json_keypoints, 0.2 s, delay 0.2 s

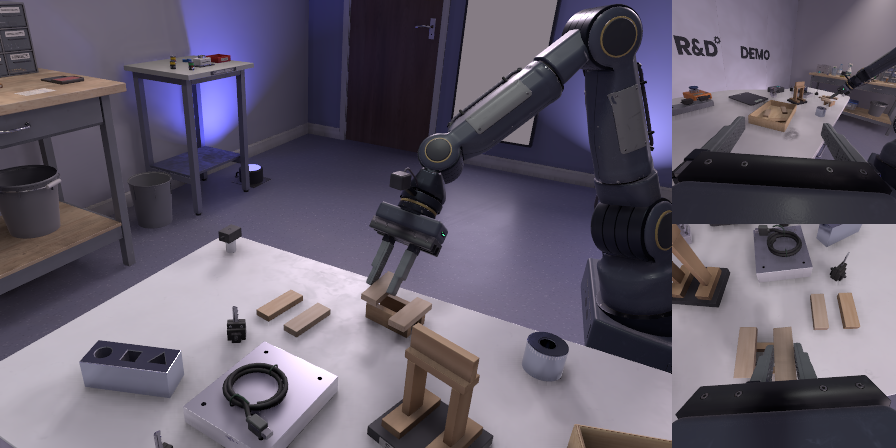R 358 -577 59, 61 -20 -77, -26 -96 4, 27. L 386 175 185, 45 -89 -7, -89 -45 0, 110. Base. Camera 1036 -405 493, -84 -32 -43, -37 93 3
{"right": {"points": [284.5, -553.3, 150.9, 363.9, -554.6, 57.9, 351.6, -600.0, 59.9]}, "left": {"points": [332.8, 281.7, 193.8, 328.3, 145.6, 185.4, 444.5, 203.8, 185.3]}, "base": [0.0, 0.0, 0.000]}

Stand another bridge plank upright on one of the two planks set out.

{"right": {"points": [304.0, -566.1, 169.0, 361.5, -569.7, 61.7, 358.7, -610.0, 69.5]}, "left": {"points": [332.9, 281.7, 193.7, 328.4, 145.6, 185.3, 444.6, 203.8, 185.3]}, "base": [0.0, 0.1, 0.000]}
